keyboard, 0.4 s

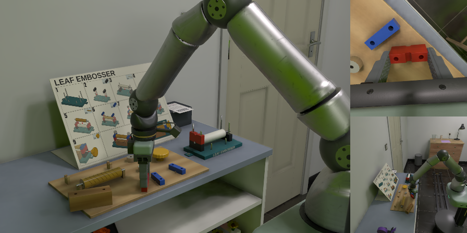R -82 536 1058, 0 100 0, -3 0 -100, 57. Base. Camera 576, 0 32 95, 100 0 0

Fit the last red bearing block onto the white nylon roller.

> d3 r28 w4 x10
